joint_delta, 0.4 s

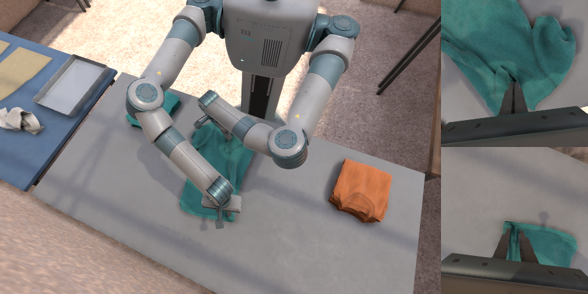R joints 96 6 -117 76 100 -60 58, 683 34 52, 9 7 -99, 16 -98 -5, 24. L joints 88 -5 -108 115 88 -87 90, 356 -59 37, -2 24 -97, -49 -85 -20, 3. Torso joints 695. Base. Camera 793 110 979, -37 -18 -91, -32 95 -6

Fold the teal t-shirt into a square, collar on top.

R491495491494496512500500 L500500500500500500500497 B500500500
